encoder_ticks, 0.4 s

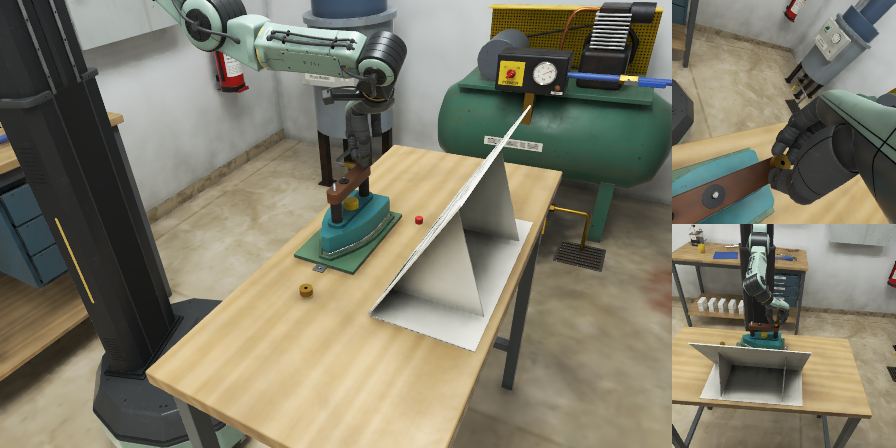R joints 14 43 44 31 -107 -120, 644 -49 986, 0 0 -100, -35 94 0, 15, tips 20 40 148, 31 73 149, 8 74 148, -14 50 70. Torso joints 828. Base. Camera 810 -1003 1433, -20 82 -54, 98 20 -7
2208,2539,2545,2403,831,678,15,20,40,148,31,73,149,8,74,148,-14,50,70,828,0,0,2048

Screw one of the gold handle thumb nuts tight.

2237,2417,2766,2466,907,975,0,22,63,139,29,64,146,7,64,145,-14,51,68,828,0,0,2048
